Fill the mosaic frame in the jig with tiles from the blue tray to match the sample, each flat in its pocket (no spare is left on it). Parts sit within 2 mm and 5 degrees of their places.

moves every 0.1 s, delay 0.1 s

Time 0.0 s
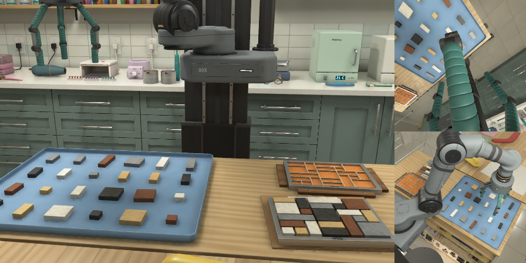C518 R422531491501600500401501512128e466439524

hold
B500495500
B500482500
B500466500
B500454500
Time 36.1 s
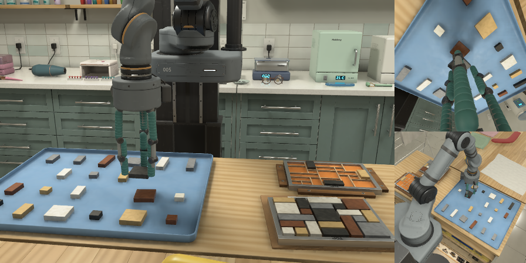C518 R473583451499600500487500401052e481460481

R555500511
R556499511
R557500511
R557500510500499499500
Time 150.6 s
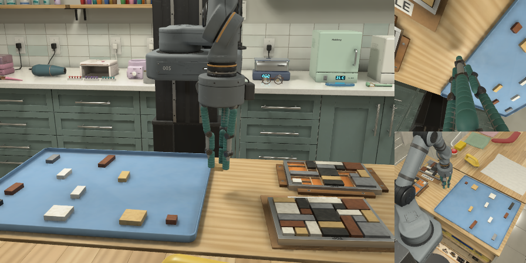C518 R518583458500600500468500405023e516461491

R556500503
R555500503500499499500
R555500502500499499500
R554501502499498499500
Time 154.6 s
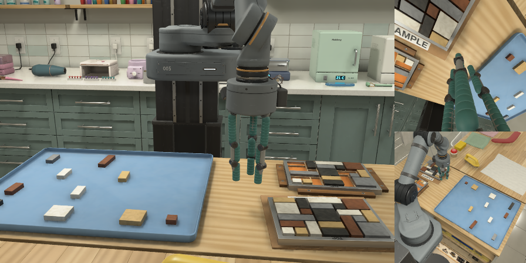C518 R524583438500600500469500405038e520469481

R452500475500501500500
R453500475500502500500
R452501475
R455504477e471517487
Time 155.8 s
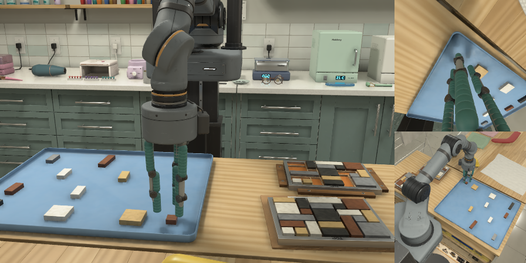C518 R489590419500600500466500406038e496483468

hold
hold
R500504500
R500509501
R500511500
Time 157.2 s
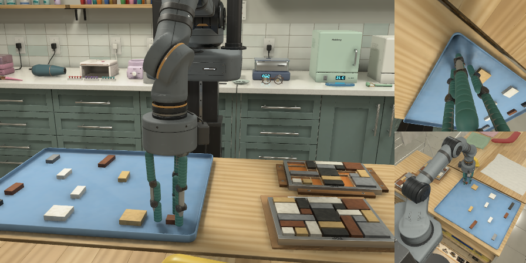C518 R489595420499600500466500406033e496486467

hold
hold
hold
hold
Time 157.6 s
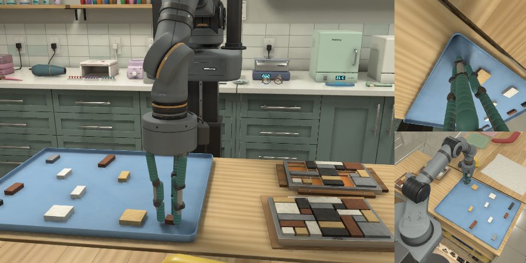C518 R489595420499600500466500406024e496486467

hold
hold
R500492500
R502483502
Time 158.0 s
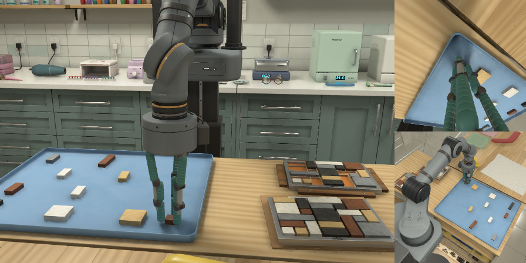C518 R489595420499600500466500406023e496485467

R510476507
R521474514
R533480522501499500500
R542488528501498500500
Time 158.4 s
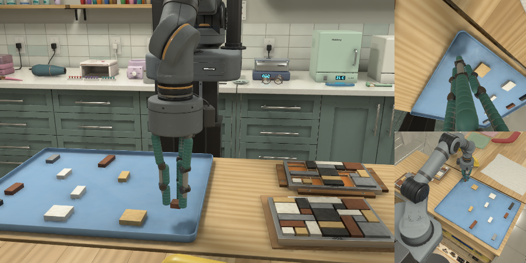C518 R494586423500600499466499406023e500478471

R546495530
R546499530501499500500
R545500530501498500500e533492521
R545500531
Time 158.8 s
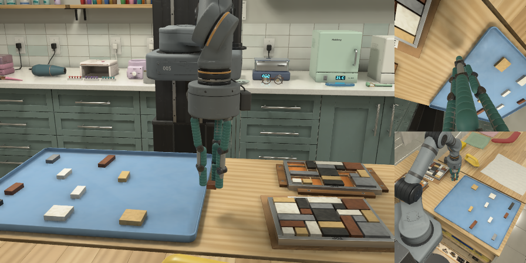C518 R512583435500600499468499405023e513469479

R546500532
R546500531500499500500
R546500530500498500500
R546500530
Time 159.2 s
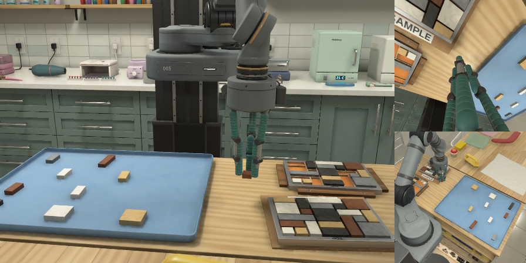C518 R532583449499600499469499405024e527466489

R546500530501499499500
R546500530501498499500
R546501531
R545502531
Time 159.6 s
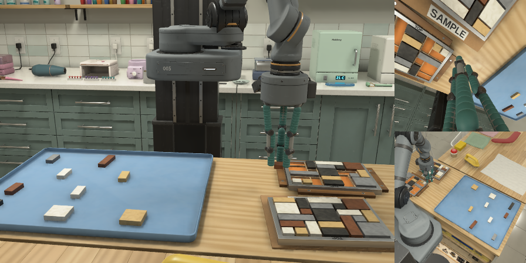C518 R552583462500600500472500404024e540464498

R542503528500499500500
R537505524500498500500
R528509518
R519512512
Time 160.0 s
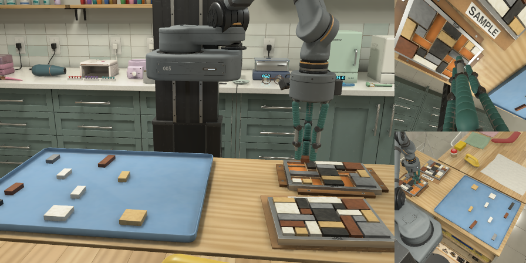C518 R570584474499600500474499404024e553464507

R510511506
R503510503
R500507500
R499504500
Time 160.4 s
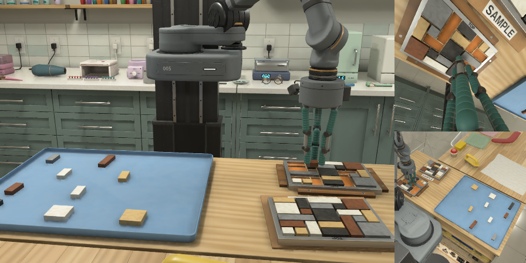C518 R575589478499600500474500403024e557468508

hold
R500500500
R500500500500499500500
hold
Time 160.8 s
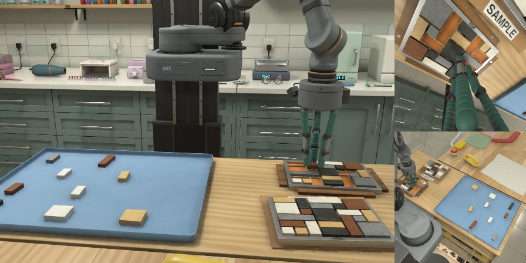C518 R575590478500600500474500403024e557468507

hold
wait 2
R500502500
R500505500
R500506500
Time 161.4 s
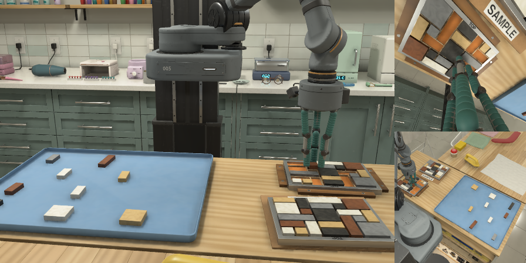C518 R575591478500600500475500403024e557469507

R500505500
R500504500
R500504500
hold
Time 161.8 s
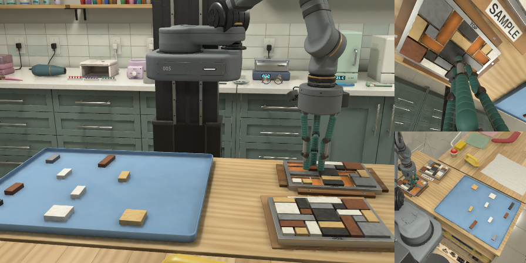C518 R575593478500600500475500403024e557470506

hold
hold
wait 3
R500500499500501500510
R500500499500501500506e500503502
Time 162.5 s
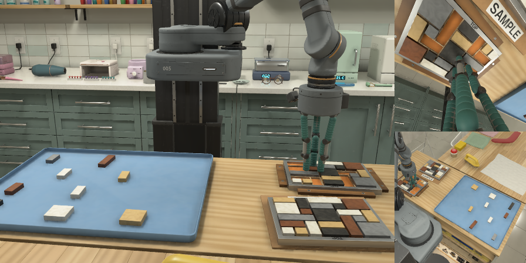C518 R575593478500600500474500403025e558471506

R500500500500500500500
hold
R500496500
R500489500
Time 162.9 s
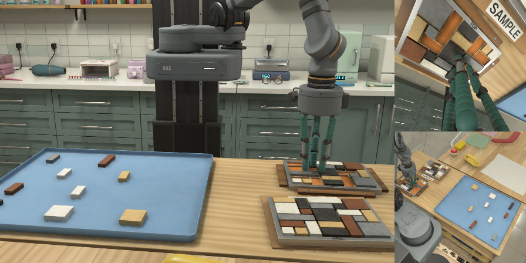C518 R575593478500600500474500403030e557471507

R493482500500503500500
R480478500500508500500
R466481498500512500515
R454488498500514500500
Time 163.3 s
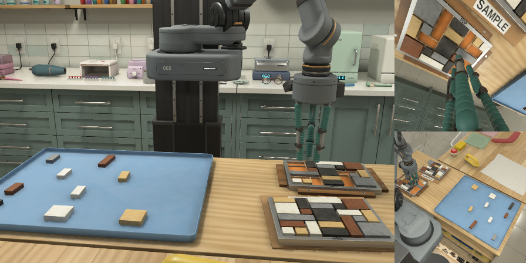C518 R569585478500600499467499406030e554465509

R448495498501515500500
R448499498501516500500
R447500498500516501500
R447500498500515501500e468495495
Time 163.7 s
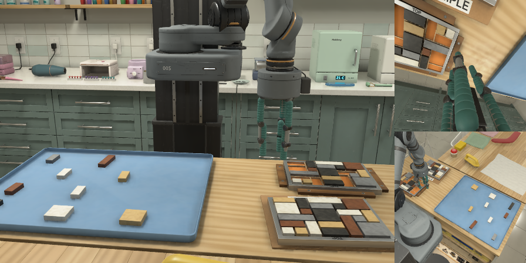C518 R547583477501600500446500416045e540459507

R447500498500516501500e468499496
R447500498500516501500
R448500499501515501500
R447500498501516500500
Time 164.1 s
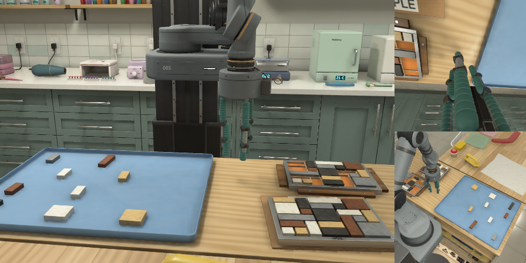C518 R524583476500600499428500431045e526457504

R447500497500516500500
R447500498500516501500
R447500499500515501500
R447500498500515501500
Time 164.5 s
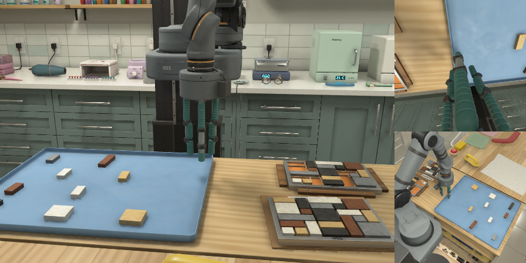C518 R501583475500600500413500450045e510457501

R447500498500516501500
R447500498500516501500
R447500498500516500500e466507499
R448501498500516500500
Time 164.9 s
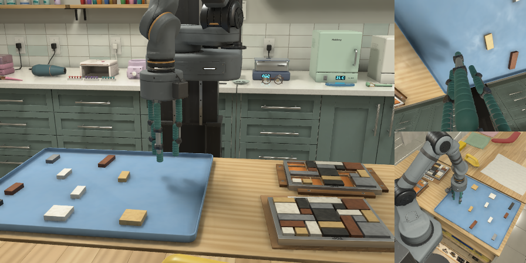C518 R478583473500600500404500472045e494457499

R452504499500515501500
R458508499500515501500
R468511499500514501500
R481513499500512501500
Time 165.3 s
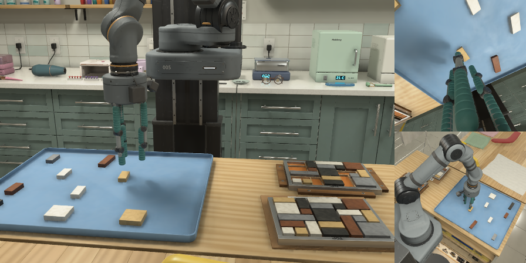C518 R458585473500600500400500495045e480461498

R491512499500508501500
R497508500500504501500
R499504500
hold
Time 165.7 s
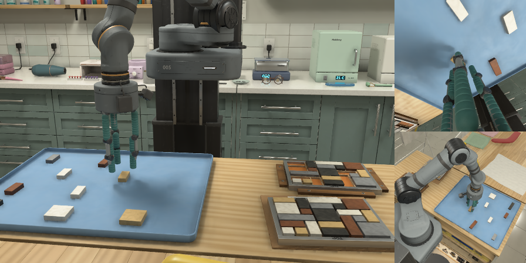C518 R455590472500600500400500505045e475466496

hold
R501504500
R501509500
R500510500
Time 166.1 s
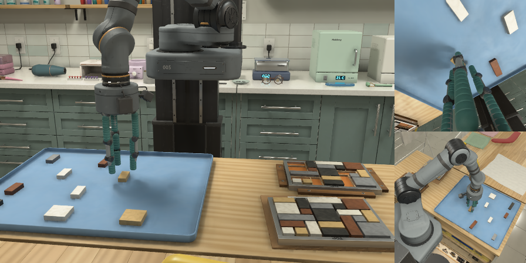C518 R455591472500600500400499505045e475466495

R500509500
R500507500
R500504500
hold
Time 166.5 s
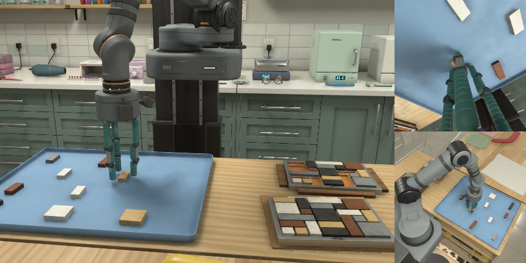C518 R455595473500600500400500505045e474469494

hold
R500500500499500500460
R500500500499500500460
R500500500500500500460
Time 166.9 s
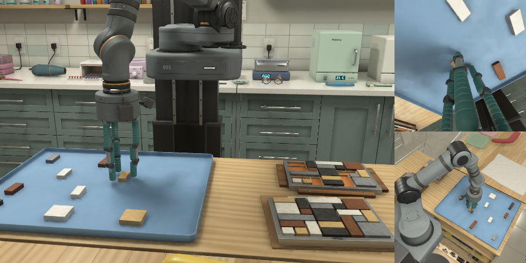C518 R455595472499600500400499505043e473469494

R500500500500500500460
hold
hold
hold
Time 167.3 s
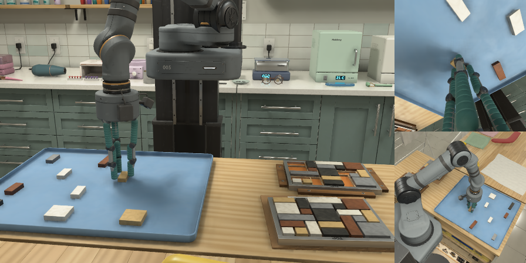C518 R455595472499600499400499505031e473469494

hold
hold
hold
R501492500
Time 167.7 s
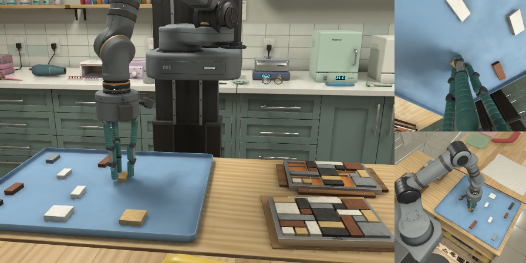C518 R455595472499600499400499505031e473469494

R503483500501499500500
R512477502501494499500
R524475504500488499500
R538481506500484500500
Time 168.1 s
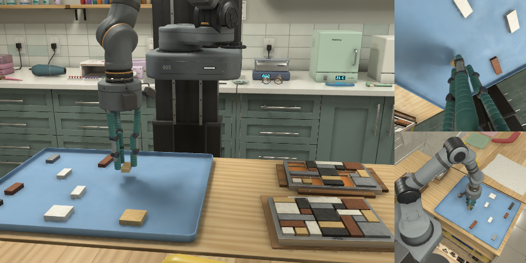C518 R458587473500600500400500499031e476464496

R548489507501482500500
R552495507501481500500
R553498507500481500500e537495508
R554500508500482499500e536498508
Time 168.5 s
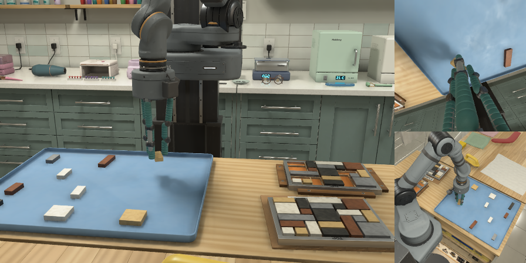C518 R479583476499600500404499472031e491457500

R554500508500482499500
R554500508501481500500
R553500507501481500500
R553500507500481499500
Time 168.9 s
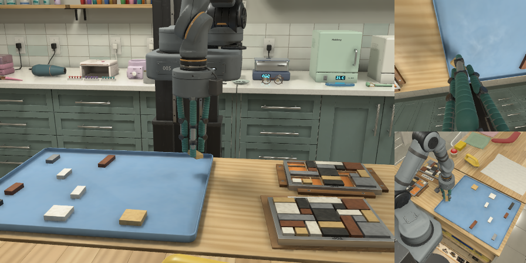C518 R502583480499600500416499446031e507456503

R553500508500481499500
R553500508500481499500
R554501508500481499500
R554501508500482499500
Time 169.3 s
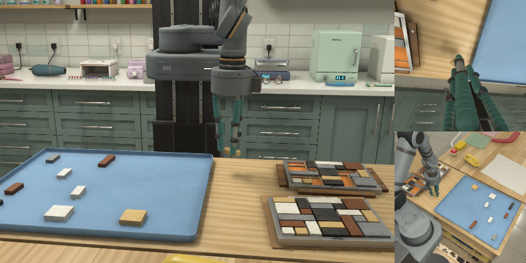C518 R525583483499600500434499424031e523455507

R553500508500482500500e536504514
R554500507500481500500e536505514
R553500508500481499500e533506511
R549503507500481499500e530506508
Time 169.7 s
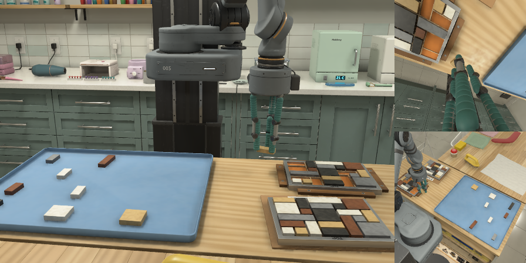C518 R548583487499600500458499409031e539457512

R543506506500482499500e526508508
R532508504500484499500
R523510503500488499500
R512511501500493499500
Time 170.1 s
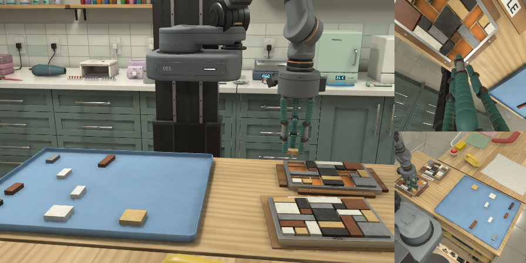C518 R565586490499600500483500402031e551460515

R503510500500496499500
R500507500
R499504500
hold
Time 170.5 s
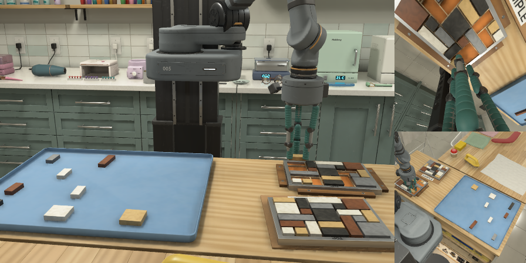C518 R567590490500600500488500401031e554463514

hold
hold
R500502500
R500505500
R500506500
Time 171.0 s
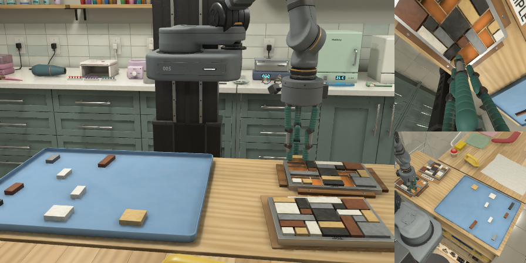C518 R567590490500600500488500401031e554464513

R500506500
R500505500
R500504500
hold
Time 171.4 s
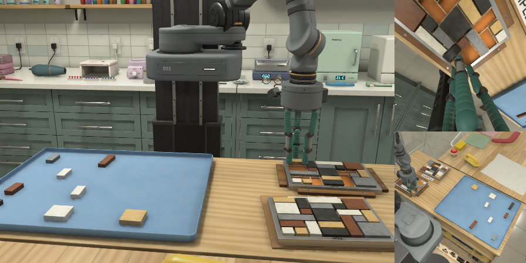C518 R567593490500600500488500401031e554466512

hold
R500500500500500500510
R500500500500500500508
hold
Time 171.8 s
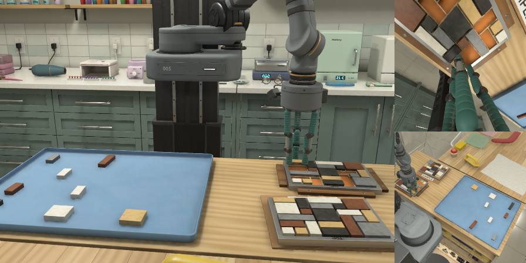C518 R567593490500600500488500401033e554466512

hold
R500499500
R500493500
R498485501500501500500
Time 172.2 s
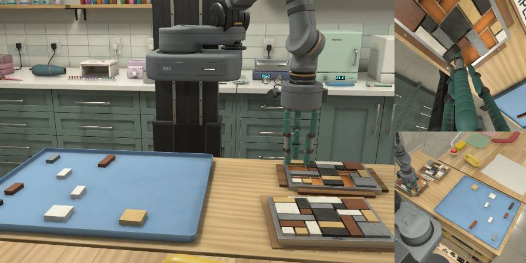C518 R567593490500600500488500401039e554466512

R487480501500506500500
R473479502500511500506
R460485503500515500500
R452491503501517500500
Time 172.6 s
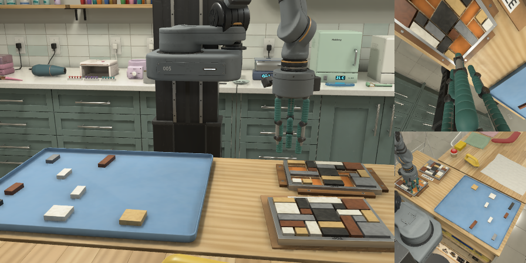C518 R559584490500600499477499403041e549459515

R449497503501518501500
R449499504500518501500
R449500505500517501500e468497497
R448500504501517501500e466498497
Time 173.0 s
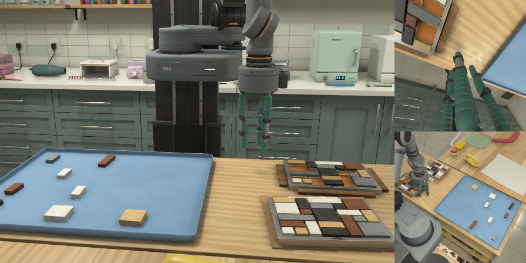C518 R537583492500600499452500413045e535454513

R448500504501518501500
R448501503500518501500
R448500504500517500500
R448500505500517500500
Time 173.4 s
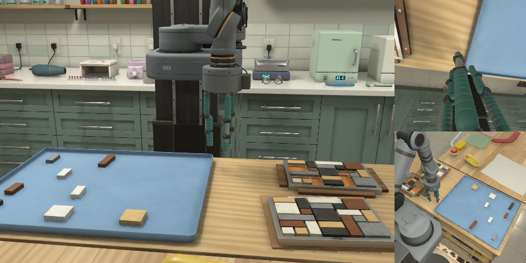C518 R512583494501600500428500431045e515453511

R447500504500518501500
R448500504501518501500
R448500504501518501500
R448500503500517501500
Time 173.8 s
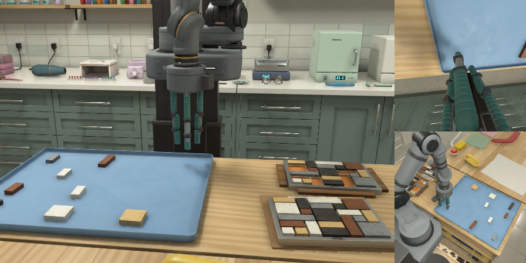C518 R490583495500600500412500453045e497452510

R448500504500517501500e466503504
R448500505500518501500e466504504
R447500504500518501500e467504505
R448500504500517500500
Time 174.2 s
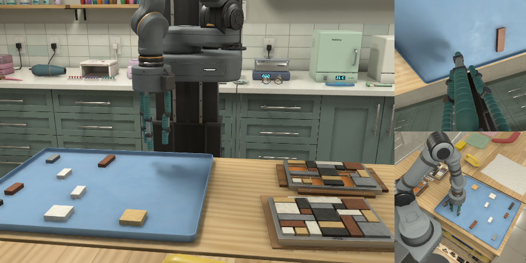C518 R467583496500600499403500477045e482454512

R449501505501517500500
R449502504501518501500
R455506503500518501500
R463510503500517501500
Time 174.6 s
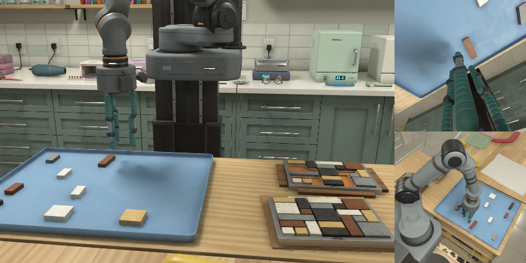C518 R446584498501600500400501504045e467457512

R475512502500515501500
R487513501499512501500
R495510500499506501500
R499506500500502501500
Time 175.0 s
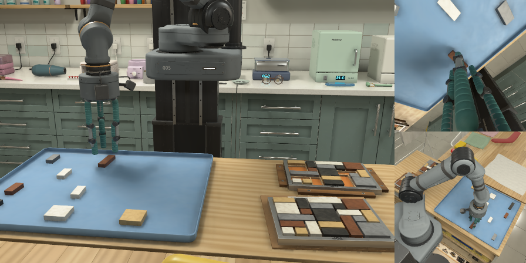C518 R438589499500600500402500521045e461461511

hold
hold
hold
hold
R500504500
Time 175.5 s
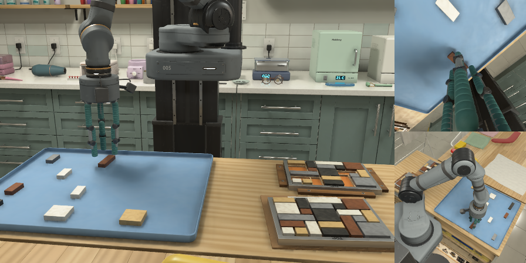C518 R438590499500600500402500521045e460463511

R499509500
R499511500
R500509500
R500506500
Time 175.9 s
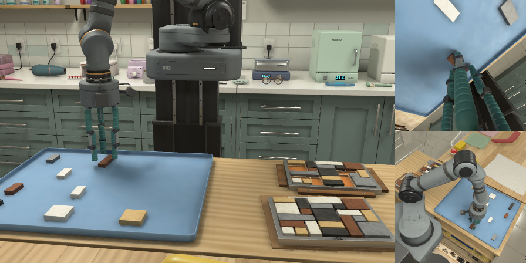C518 R438593499500600500402500521045e459465510

R500504500
hold
hold
R501500500500500500460
R501500500500500500460
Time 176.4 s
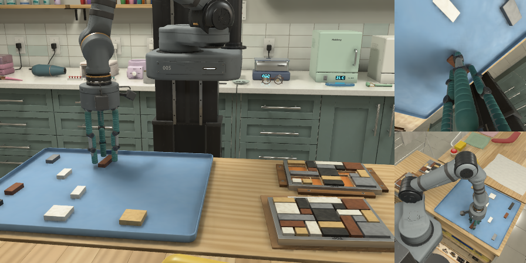C518 R438595498500600500402500521045e458466509

R500500500500500500460
R500500500500500500460
hold
R500500500
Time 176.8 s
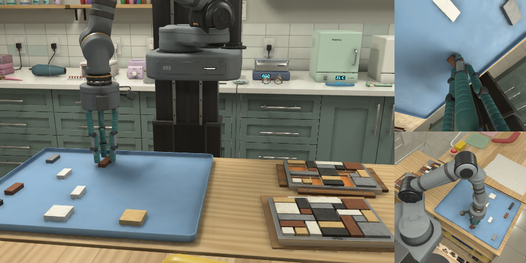C518 R438595498500600500402500521032e458466509

hold
hold
hold
hold
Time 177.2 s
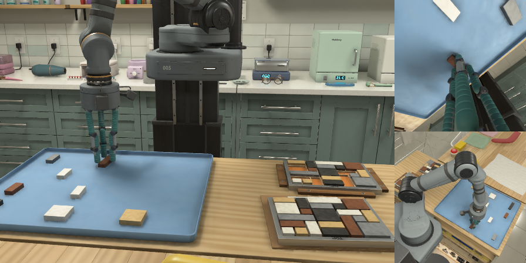C518 R438595498500600500402500521031e458466509

R500491500
R503482500
R513476497
R526475494
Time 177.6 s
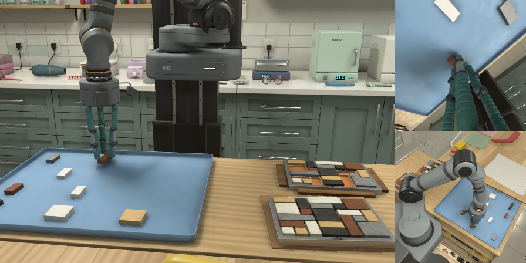C518 R439590498499600500402499521031e462461511

R540481491500499500500
R550490488
R554496487500499499500e538494495
R555499487500499499500e539498496
